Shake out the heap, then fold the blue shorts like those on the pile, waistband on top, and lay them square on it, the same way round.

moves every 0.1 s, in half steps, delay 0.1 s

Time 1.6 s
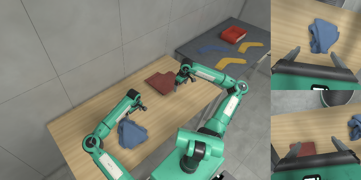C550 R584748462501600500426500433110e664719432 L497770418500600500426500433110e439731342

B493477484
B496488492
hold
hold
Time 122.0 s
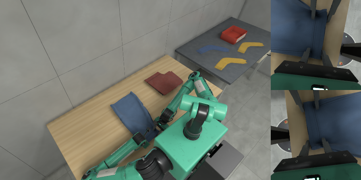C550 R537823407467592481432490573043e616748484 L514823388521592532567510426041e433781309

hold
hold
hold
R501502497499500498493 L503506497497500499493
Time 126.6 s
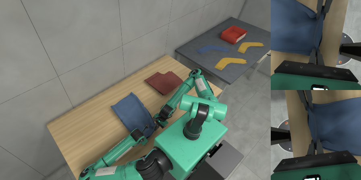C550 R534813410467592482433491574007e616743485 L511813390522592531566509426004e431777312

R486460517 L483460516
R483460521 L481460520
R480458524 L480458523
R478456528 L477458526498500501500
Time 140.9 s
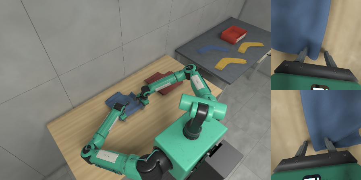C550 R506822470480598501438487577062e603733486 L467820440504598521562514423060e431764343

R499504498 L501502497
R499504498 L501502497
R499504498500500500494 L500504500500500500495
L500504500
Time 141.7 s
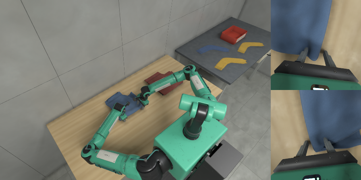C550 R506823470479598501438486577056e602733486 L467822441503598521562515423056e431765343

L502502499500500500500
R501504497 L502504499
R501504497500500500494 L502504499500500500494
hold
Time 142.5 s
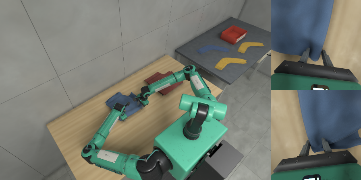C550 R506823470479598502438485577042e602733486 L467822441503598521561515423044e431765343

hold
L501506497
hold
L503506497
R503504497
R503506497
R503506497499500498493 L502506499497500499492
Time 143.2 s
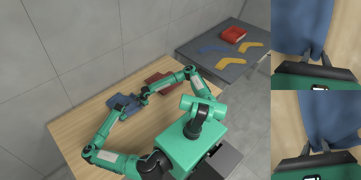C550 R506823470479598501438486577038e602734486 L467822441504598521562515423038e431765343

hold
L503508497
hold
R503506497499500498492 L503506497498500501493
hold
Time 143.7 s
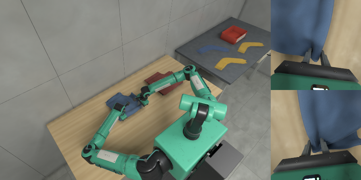C550 R506823470479598502438485577032e602734486 L467822441504598521562515423031e431765343

L503508497
hold
R503506497497500499493 L503508497499500498490
L503506497499500498490
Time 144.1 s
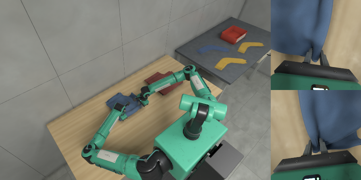C550 R506823470479598502438485577021e602733486 L467822441503598521562515423020e431765343

hold
R502506499
R502506499500500500490 L501508497497500499490
R502506499500500500490 L501508497497500499490
L500510496497500499497
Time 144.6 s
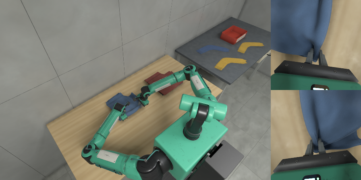C550 R506823470479598501438486577016e602733486 L468822441503598522562515423015e431765343

R502506499
R502506499499500498492 L500508496497500499492
hold
hold
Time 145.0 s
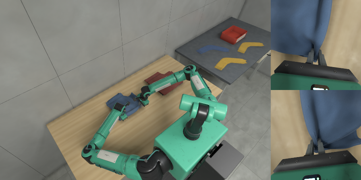C550 R506822470479598501438486577013e602733486 L468821441503598521562515423014e431765343

R502506499
R502506499500500500493 L498508496497500499493
hold
R502508499499500498494
R502506499499500498494 L500508496
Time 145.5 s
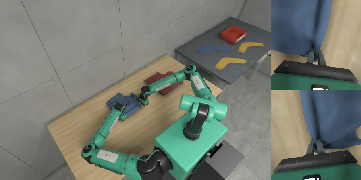C550 R506822470479598501438485577012e602733486 L468821441504598521562514422013e431765343

R502506499499500498494
hold
hold
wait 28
R502498499 L498500496
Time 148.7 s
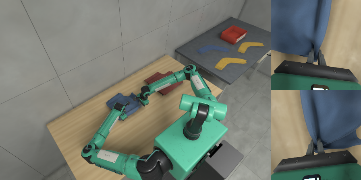C550 R506822470479598501438486577011e602733486 L468821441504598521562514423013e431765343

R502490499 L497492497
R501482502 L497484499
R499474503 L496474500
R499468503 L496466500
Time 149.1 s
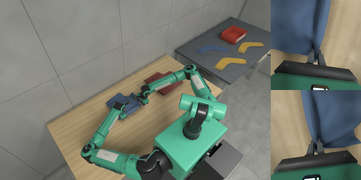C550 R506819471480598501438486577010e603732486 L467819441504598520562513422011e431764343

R500464504501502502500 L496464500
R497460508 L493462503
R494458507500500500500 L492458506
R493456508 L491456509501500502500
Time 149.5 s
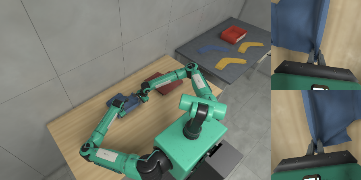C550 R505812472479598501439486578010e604729487 L466811442504598520562513423011e430760344

R492454510 L489454510
R491452513503500501500 L488450512501500502500
R488450517e494476501 L487452515
R485448520e488474499 L484448518501500502500e501486513
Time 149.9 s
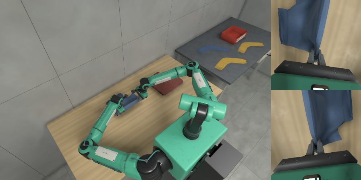C550 R503802475478598502439485577010e604725487 L463802445503598521562514423011e429756346

R483448521503500501500e488476499 L481448520e499476518
R481448522 L479448521501500502500
R481446522 L478446523502500504500
R480446523501500502500 L480446523
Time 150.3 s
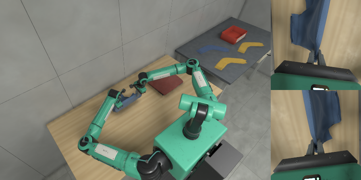C550 R499791480478597503439484577010e603719486 L459791450503598521562515423011e428750350

R480446524503500501500 L478446523503500501500
R480448524503500501500 L478446523503500501500
R479448525503500501500 L478448523503500503500
R479450525 L476450524
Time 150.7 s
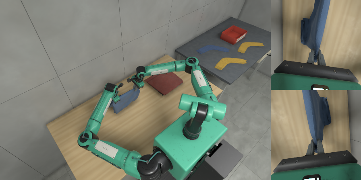C550 R494780485477597503439483577010e600715486 L455780455502597523561517423011e429744354

R479450525503500501500 L477450526
R477452526503500503500 L477452526501500502500
R479454527 L477452526503500503500
R480454524 L479454525
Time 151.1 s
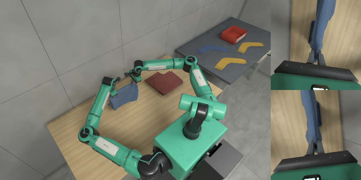C550 R489770491476597505439481577010e596711485 L450770461501597523561518423011e430738359

R480454523503500501500e474480492 L480454523
R481458522503500501500 L481456520501500502500
R483458521 L482456519
R486458517 L483460516
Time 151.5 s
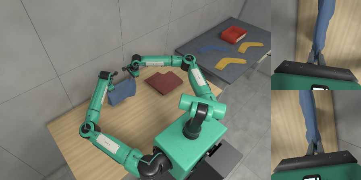C550 R485761497475597506439480577010e592707484 L445761467500597525561519423011e432732364

R487460515 L485462516
R489464514 L486464513
R490466511 L487464510
R492468510 L491470509
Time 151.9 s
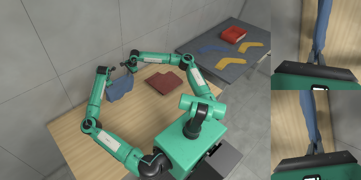C550 R481754500475597506439480577010e588705482 L442753471500597525561519423011e435726367

R493472510 L493472508501500502500
R494478507 L494476505
R495482504 L495480503
R498488501
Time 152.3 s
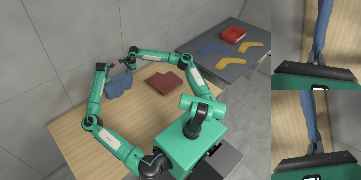C550 R480749503475597506439480577010e585703481 L440748473500597525561520423011e437723370

L499494498
R504496498501500502500
hold
hold
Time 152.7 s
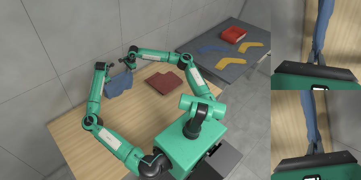C550 R479748503475597506439479577010e585702481 L440748473500597525561520423011e437722370

R501498497
hold
hold
hold
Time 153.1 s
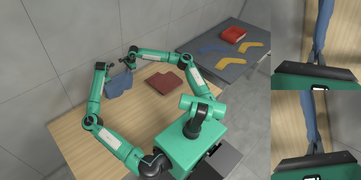C550 R479748503475597506439479577010e585702481 L440748473500597525561520423011e437722370

hold
hold
hold
hold
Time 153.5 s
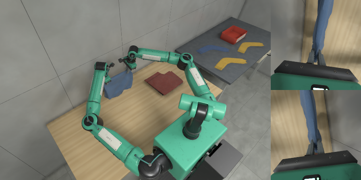C550 R479748503475597506439479577010e585702481 L440748473500597525561520423011e437722370

hold
hold
hold
hold
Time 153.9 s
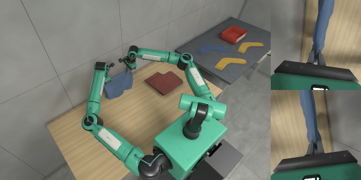C550 R479748503475597506439479577010e585702481 L440748473500597525561520423011e437722370

B500497500
B500491500
B500482500
B500473500
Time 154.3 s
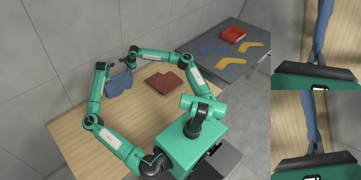C550 R480748504475597506439479577010e586702482 L441748474500597525561520423011e438722371

B500465500
B500457500
B500449500
B500444500
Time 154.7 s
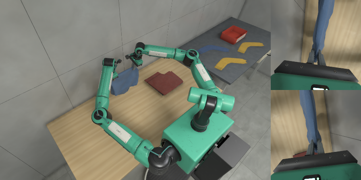C550 R494748515475597506439479577010e597702491 L454748485500597525561520423011e449722381

B500440500
B500436500
B500432500
B500430500
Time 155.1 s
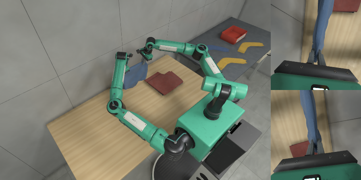C550 R514748532475597506439479577010e617702508 L475748502500597525561520423011e469722397

B500429500
B500431500
B500432500
B500435500
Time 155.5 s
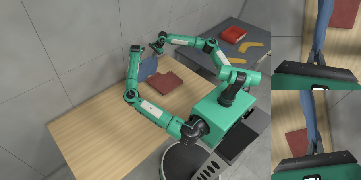C550 R538748552474597506439479577010e641702527 L499748522499597525561520423011e493722416

B500440500
B500446500
B500451500
B500457500
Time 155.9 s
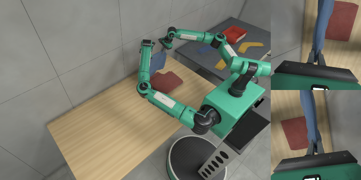C550 R558748568474596506439479577010e661702544 L519748538499597525561520423011e513722433

B500465500
B500474500
B500483500
B500492500
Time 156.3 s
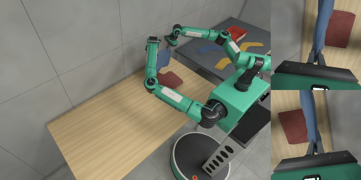C550 R569748577474596506439479577010e673702554 L530748547499597525561520423011e525722443

hold
hold
hold
hold
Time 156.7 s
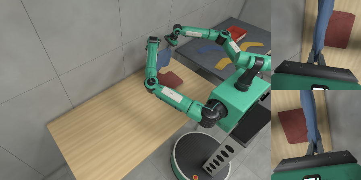C550 R569748577475597506439479577010e675702555 L530748547500597525561520423011e527722444

R504498498 L504498498
hold
hold
hold
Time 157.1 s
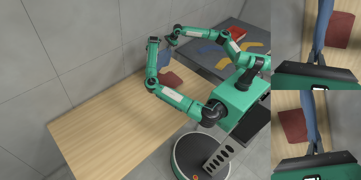C550 R569748577475597506439479577010e675702555 L530748547499597525561520423011e527722444

hold
hold
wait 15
R497496508503500501500 L498496505503500501500
R493494519503498503500 L494494516503498503500
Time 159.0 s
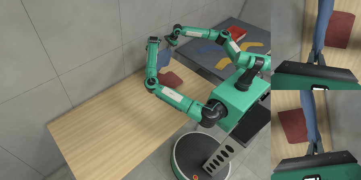C550 R569748577475597506439479577010e675702555 L530748547500597525561520423011e527722444

R489494525504498505500 L492494521504498505500
R490494527506498504500 L491494524507498506500
R488494527506498504500 L491496524507498506500
R486494526507498506500 L489496523507498506500
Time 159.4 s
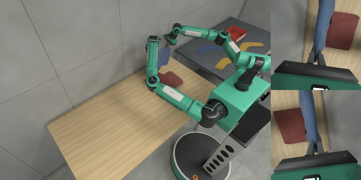C550 R567748582472596508439476575010e673703555 L528747552497596528561524425011e529721447

R486496526507498506500 L487496524507498506500
R486494526509498505500 L487494524509498505500
R483494525509498505500 L485494525510498507500
R480496524507498506500 L482496524508498507500
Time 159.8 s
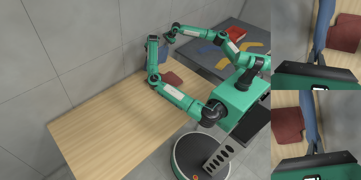C550 R563747589469594513438470573010e670704554 L525747558493594532561530427011e532720450

R479506527507500506500 L479506525507498506500
R479516527507500506500 L479516525507500506500
R487526515504500505500 L486524513
R498528501503500503500 L497528499503500503500
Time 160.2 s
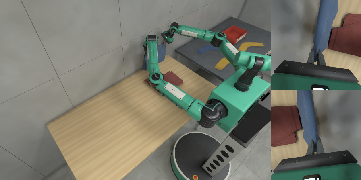C550 R559749595465592517439464571010e666706553 L521749564489592537561536429011e535720453

R509530487 L509532487
R518532476 L518534476
R522536472 L522534470
R524536471 L523536469
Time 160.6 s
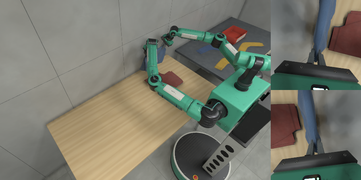C550 R560756594464592518440462570010e669709554 L522756563487592538560538430011e532725450

R522536472 L522534472
R522534472 L522536472
R522534472 L522534472
R522534472 L522534470
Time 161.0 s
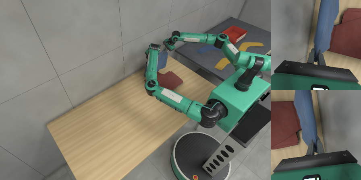C550 R564765588464591518440462570010e676712557 L527765557487592538560538430011e527730444

R524532471 L522532470
R523532469 L523532469
R526532470e518510505 L525534469
R526532470e520508504 L523532469
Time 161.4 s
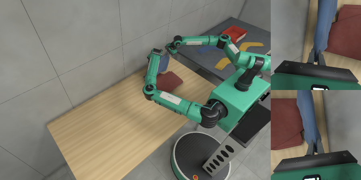C550 R569773582464591518440462570010e682714559 L531773551487592538560538430011e524736439

R525532469 L525532469
R523532469 L525532469
R525534469 L525534469
R526534470 L523532469
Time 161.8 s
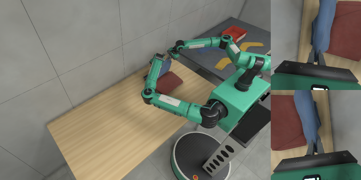C550 R574780576464591518440462570010e687716560 L537780545487592538560538430011e522740434

R525532469 L525530469
R524530471 L525532469
R524532471 L523532469
R524534471 L522532470e500530485
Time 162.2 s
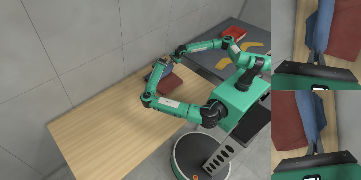C550 R580787570464591518440462570010e691719560 L542787539487591538560538430011e520745430

R524532471 L522532472e501532484
R522530472 L522532472e500524485
R522530472 L522530470
R522530472 L522530470
